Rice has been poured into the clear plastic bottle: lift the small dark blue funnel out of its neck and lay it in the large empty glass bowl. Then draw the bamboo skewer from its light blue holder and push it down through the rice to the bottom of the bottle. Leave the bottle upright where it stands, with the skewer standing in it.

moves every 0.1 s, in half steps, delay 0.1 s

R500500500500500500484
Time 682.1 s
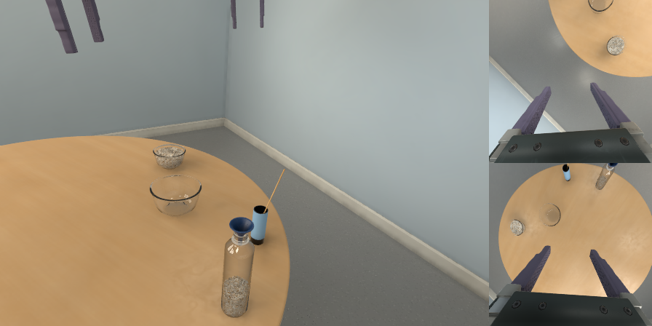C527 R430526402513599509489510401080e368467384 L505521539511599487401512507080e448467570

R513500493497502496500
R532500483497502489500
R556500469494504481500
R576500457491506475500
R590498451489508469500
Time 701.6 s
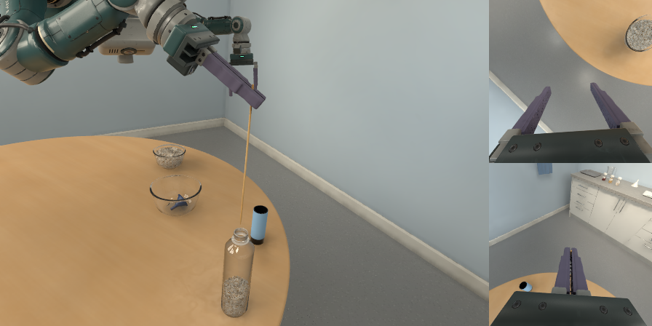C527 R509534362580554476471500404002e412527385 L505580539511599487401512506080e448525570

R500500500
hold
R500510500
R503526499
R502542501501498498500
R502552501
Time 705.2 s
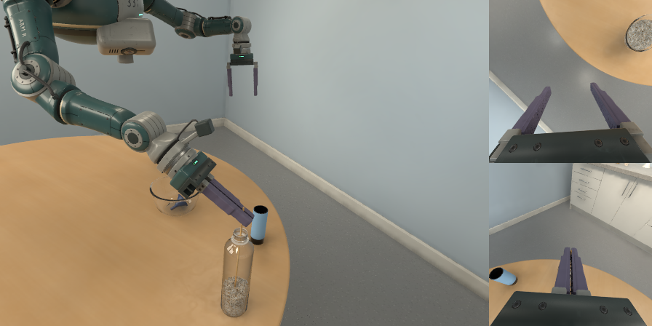C527 R509587362580555476471500404002e411542396 L505580539511599487401512506080e448526570

R498500499500500500526
hold
hold
hold
hold
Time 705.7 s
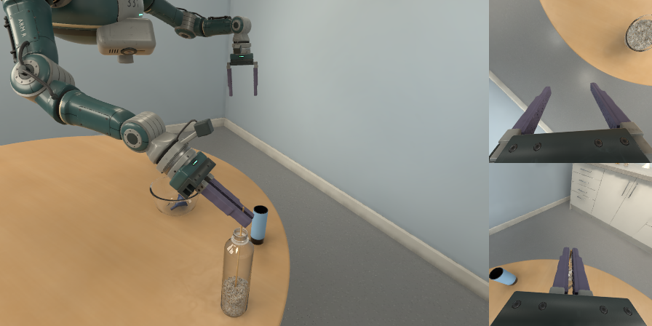C527 R509587361580555476471500404010e411542396 L505580539511599487401512506080e448525570

hold
hold
hold
R497498501
R486484504
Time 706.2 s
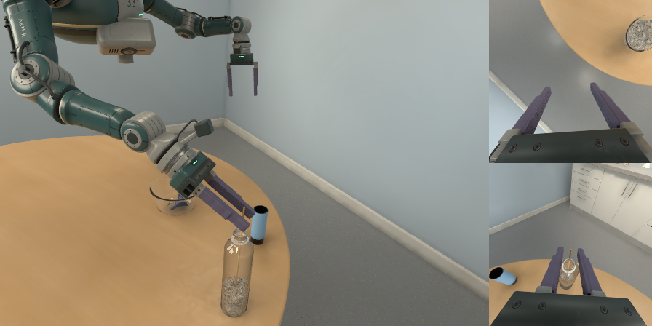C527 R509587361580555476471500404028e410542396 L505580539511599487401512506080e448525570

R473468508
R457452513
R449444515
R446440516
R450442516
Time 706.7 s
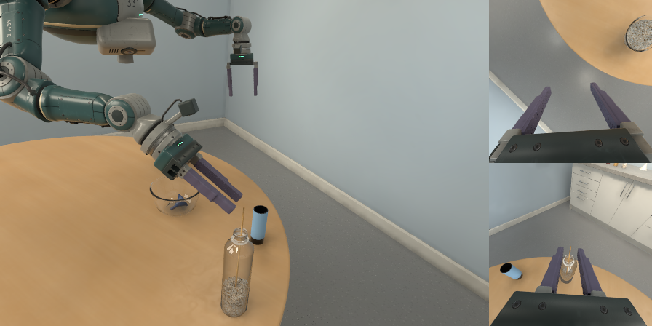C527 R501578364580555476471500404028e400543393 L505580539511599487401512506080e448525570

R461454513
R473468508
R486484504
hold
hold
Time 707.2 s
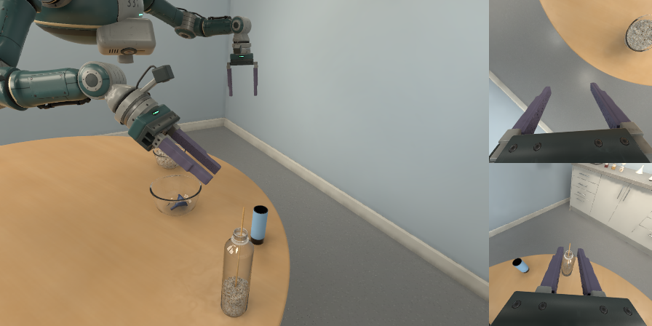C527 R492568366580555476471500404028e390541390 L505580539511599487401512506080e448525570

hold
hold
hold
hold
hold
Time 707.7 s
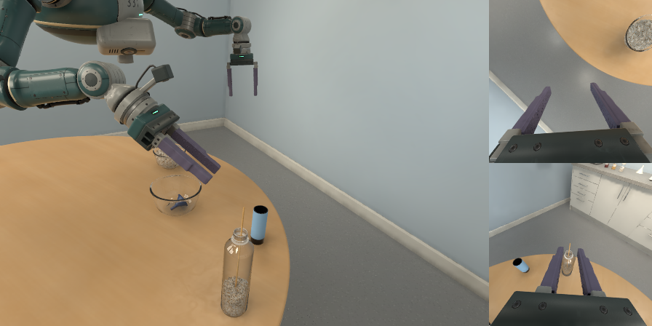C527 R492568366580555476471500404028e390541390 L505580539511599487401512506080e448525570

hold
hold
hold
hold
hold
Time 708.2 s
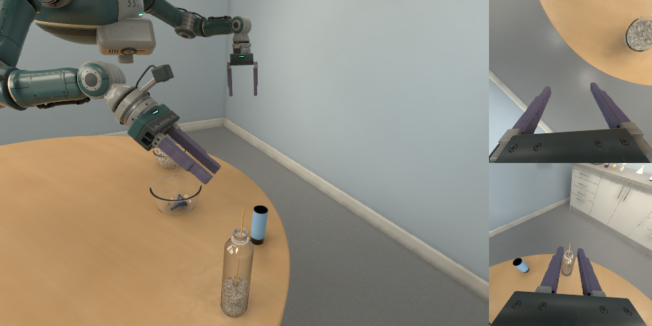C527 R492568366580555476471500404028e390541390 L505580539511599487401512506080e448525570

hold
hold
hold
hold
hold
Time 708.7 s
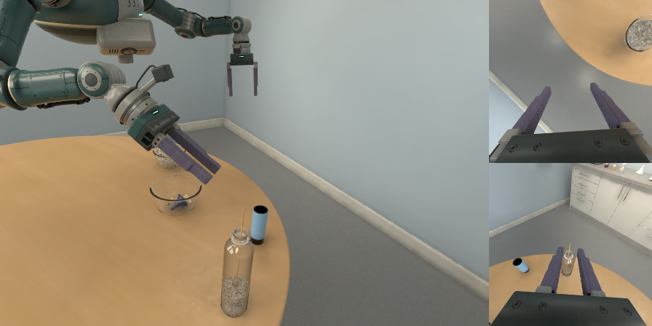C527 R492568366580555476471500404028e390541390 L505580539511599487401512506080e448525570

hold
hold
hold
hold
hold
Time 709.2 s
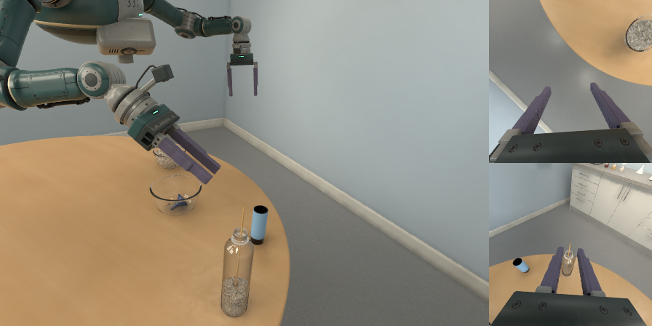C527 R492568366580555476471500404028e390541390 L505580539511599487401512506080e448525570

done
